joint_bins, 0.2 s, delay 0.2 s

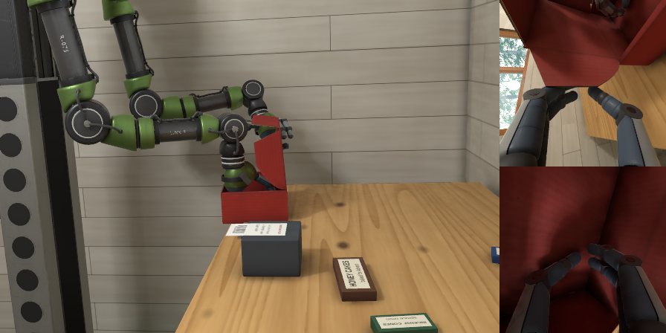R joints -21 3 87 0 -90 -10, 529 -34 802, 56 33 -77, 65 40 64, 9, tips 0 -11 144, 12 15 147, -12 15 147. L joints 19 3 96 33 -88 -72, 569 193 942, 56 -78 -27, -16 22 -96, 14, tips 0 16 146, 12 -15 147, -12 -14 146. Torso joints 687. Base. Camera 673 -1435 1187, -13 97 -19, 99 12 -4

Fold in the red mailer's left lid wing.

128 128 128 128 128 128 65 128 126 128 128 128 128 128 128 128 123 116 141 127 130 133 27 128 128 128 128 128 128 128 128 128 128 128 128 128
